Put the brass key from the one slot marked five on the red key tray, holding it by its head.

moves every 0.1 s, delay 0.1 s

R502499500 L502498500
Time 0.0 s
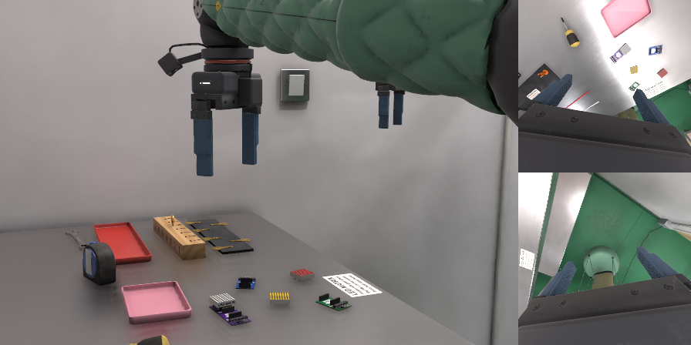C509 R579530600500600500547500588110e676492679 L490532452500600500547500588110e554497344

L501499504
L499499511500499501500
R501499501 L496500523500498502500
L494502534500497503500
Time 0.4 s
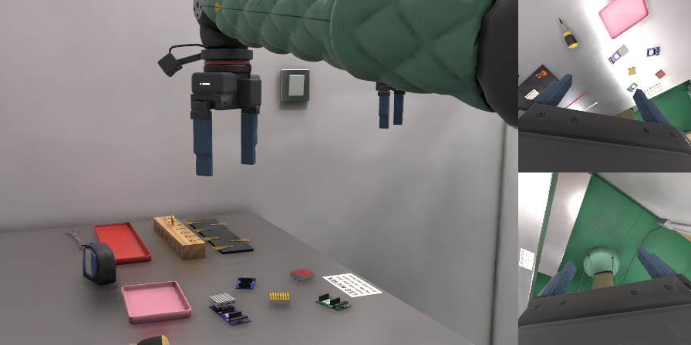C509 R579529600500600500547500588110e676493679 L489533457499600500545500589110e551495348

L492503544500496504500
L491504550500495504497e470489538
L492504552500494505500e470487542
L492504552501493506490e471489544
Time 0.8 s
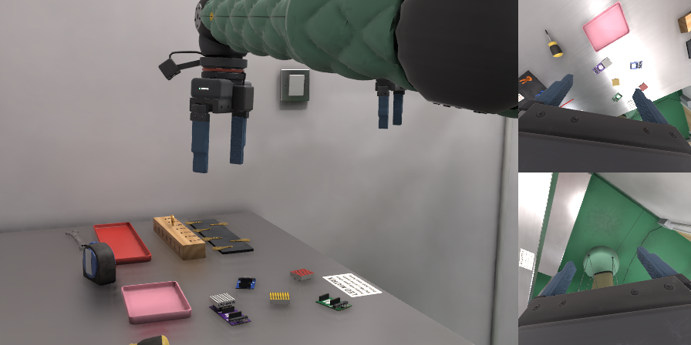C509 R579530600500600500547500588110e676493679 L485535478493600499538503592107e540491362

L492504552501493506500e472491546
L491504552501493506486
L492505551501493507500
L492506552500492507485
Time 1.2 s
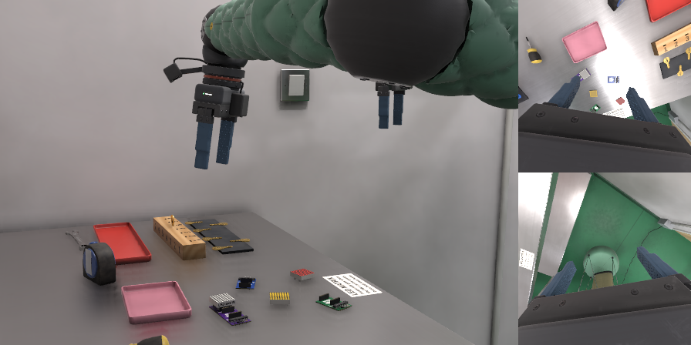C509 R579530600500600500547500588110e676492679 L480538501484599499527505596083e529487381

L492505551500492507500e478494553
L492506553501492508486e480494555
L492506550501491508500e483497553
L492507550501491508489e484499557
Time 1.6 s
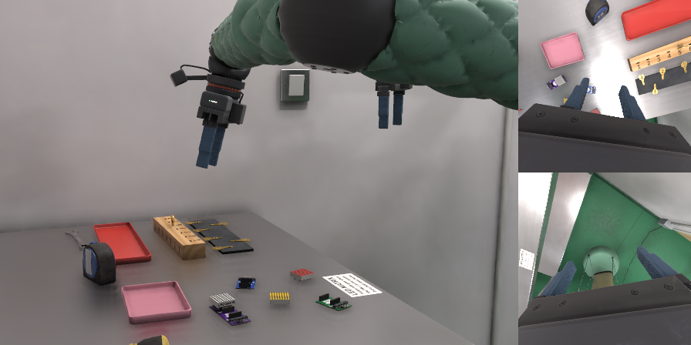C509 R579530600500600500547500588110e676492679 L476542527473596496512507599044e521484403

L491508550501491508500e486500558
L491509550500491508497
L491509549500490509500
L490510548501490509500
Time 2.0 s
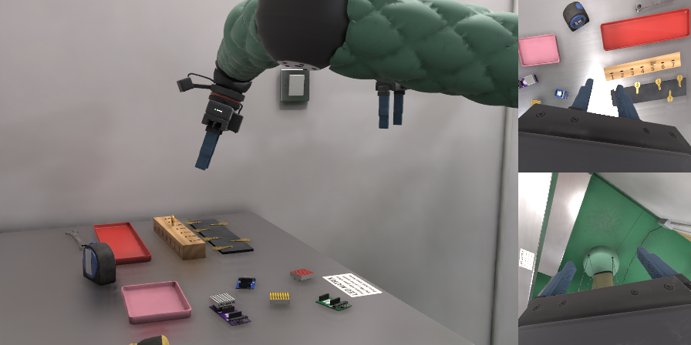C509 R579530600500600500547500588110e676492679 L471547549462592491496508600040e516483427

L490512547501490510500e496506562
L489513547501489510500e499506564
L487515545501488510500
L485519542501487511500
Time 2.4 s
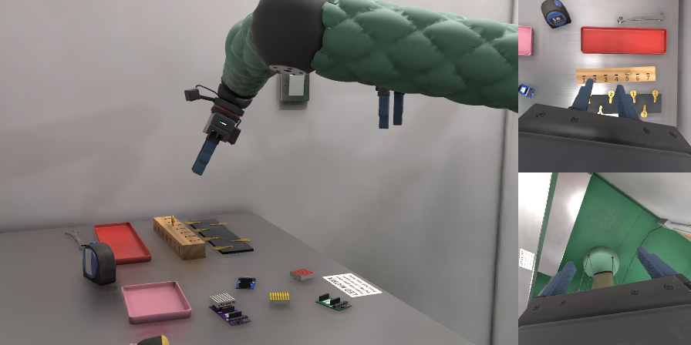C509 R580530601500600500547500588110e676492679 L466554571452586484478505597040e516485452

L484523535501488511500
L484524525501489510500e506520551
L486522513500491508500
L490514503500495505500
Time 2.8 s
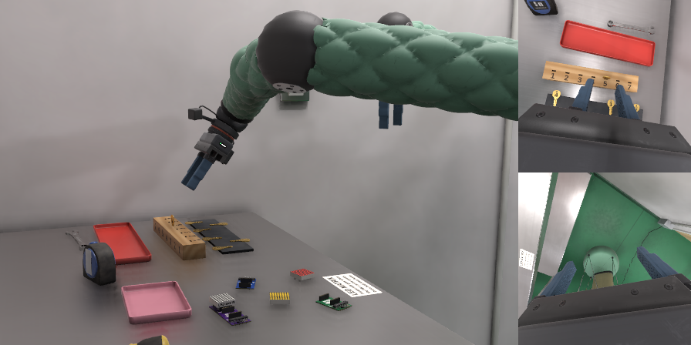C509 R579530601500600500547500588110e675492679 L459564581444579476462501593040e518492471

L494508498501498503500
L498502497
L500499498
hold
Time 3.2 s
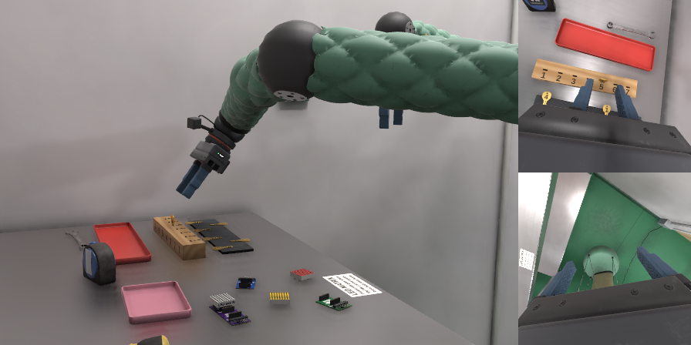C509 R580530600500600500547500588110e676492679 L458566581443579477462500592040e518493472

hold
hold
hold
L500497496
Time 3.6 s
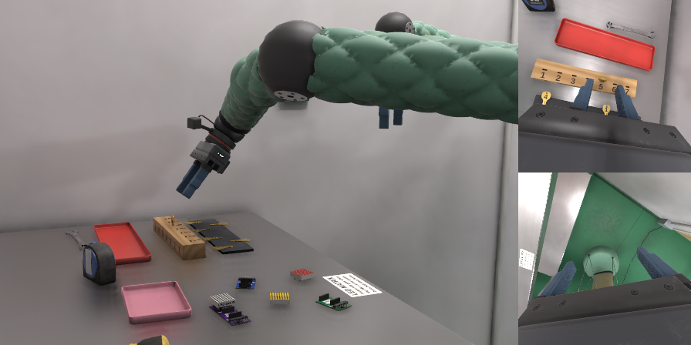C509 R580530601500600500547500588110e676492679 L458566581443579477462500592040e518493472

hold
hold
L501498499
hold
hold
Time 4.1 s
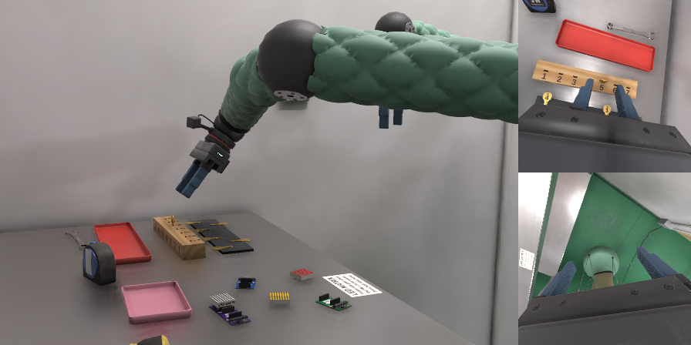C509 R579530601500600500547500588110e676492679 L458566580443579477462500592040e517493472

L500504498
L498512497
L495519496
L492524496e501519512
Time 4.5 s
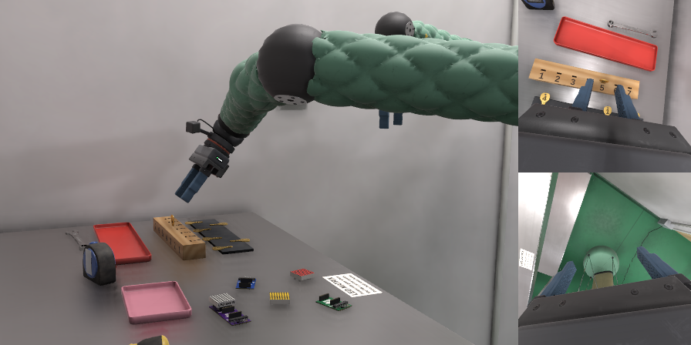C509 R579530600500600500547500588110e676492679 L456572579443579476461500592040e517496472

L492523496
L493516496500500500500
L494511495
L496510496
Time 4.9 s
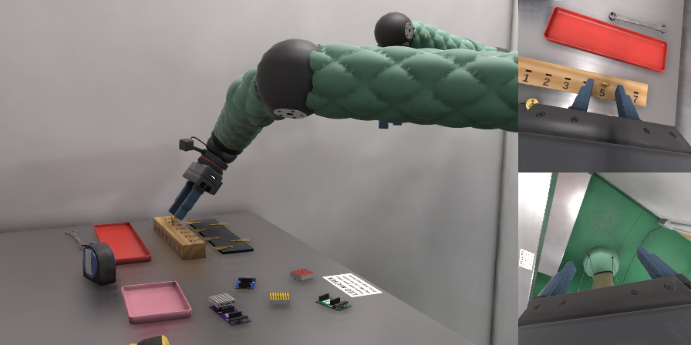C509 R579530601500600500547500588110e676492679 L453580578443579476461500592040e517501473

L497506497
hold
hold
L501498499500500500497
hold
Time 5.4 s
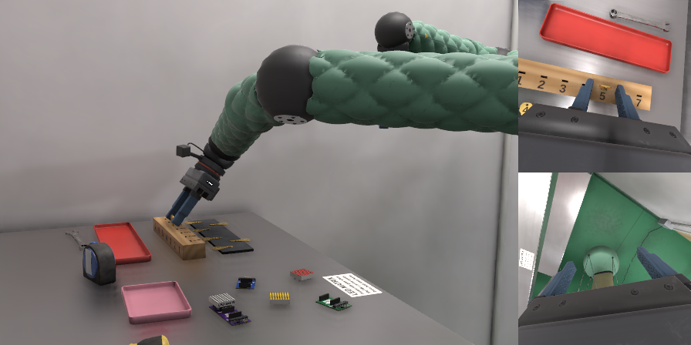C509 R580530601500600500547500588110e676492679 L452581578443579476462500592040e517502473

hold
L501498498500500500497
hold
L500499499500500500497
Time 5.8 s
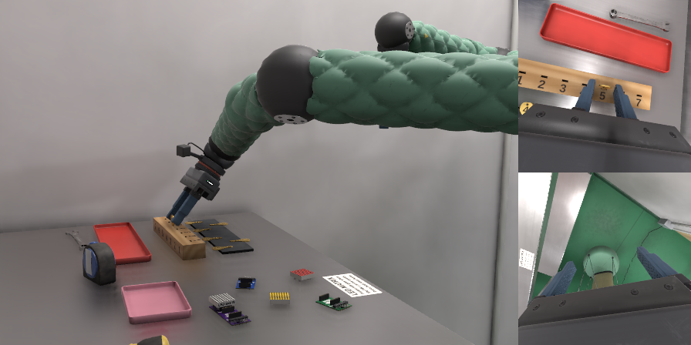C509 R579530601500600500547500588110e676492679 L452581578443579476462500592034e517502473

L500499499
L501498499500500500497
hold
L501498498500500500497
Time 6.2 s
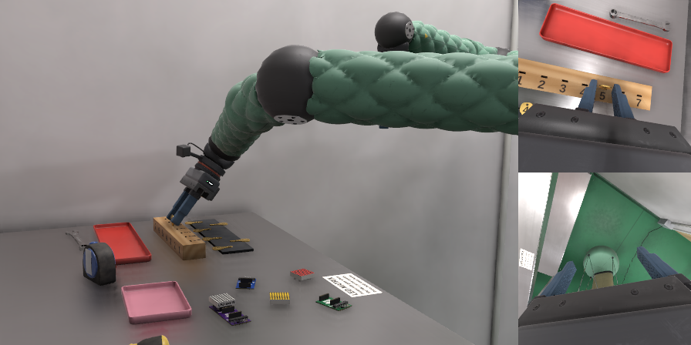C509 R579530601500600500547500588110e676492679 L452581578443579476462501592028e517502473

hold
L500499499500500500497
hold
L501499499501500500497
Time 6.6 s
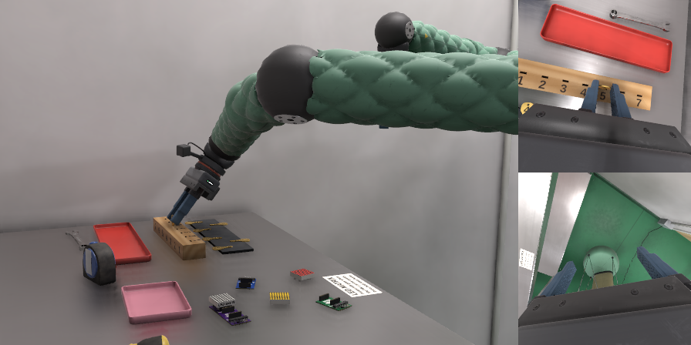C509 R579530600500600500547500588110e676492679 L452581578443579476462501592022e517502473

L501498498
L501498498500500500497
hold
hold
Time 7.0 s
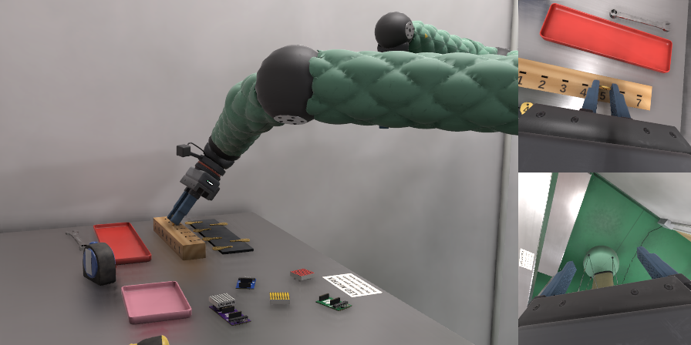C509 R579530600500600500547500588110e676492679 L452581578443579476462500592020e517502473

L500499499500500500497
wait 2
L501498498
hold
L500496499
L500491499
